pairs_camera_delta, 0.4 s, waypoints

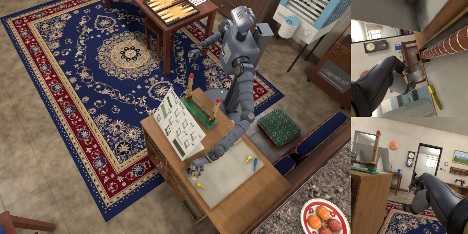R 147 -493 2018, -31 95 11, -62 -11 -78, 31, tips 15 15 124, 15 79 125, 7 44 74, -10 40 66, -21 39 60. L 122 373 1436, -25 96 10, 96 26 -10, 13, tips 15 -27 124, 15 -66 126, 7 -44 65, -10 -40 58, -21 -40 52. Base. Camera 1499, 4 -50 -87

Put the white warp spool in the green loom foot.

R: position x=+0 y=+0 z=+0 grip=-1 thumb thumb_x=+0 thumb_y=+0 thumb_z=+0 index index_x=+0 index_y=+0 index_z=+0 middle middle_x=+0 middle_y=+0 middle_z=+0 ring ring_x=+0 ring_y=+0 ring_z=+0 little little_x=+0 little_y=+0 little_z=+0 | L: position x=+0 y=-5 z=-11 rotation rx=-0.2 ry=-0.7 rz=+0.0 grip=-13 thumb thumb_x=+2 thumb_y=-19 thumb_z=-6 index index_x=+3 index_y=+20 index_z=-6 middle middle_x=+0 middle_y=-1 middle_z=-2 ring ring_x=+0 ring_y=+0 ring_z=-1 little little_x=+0 little_y=-1 little_z=-1
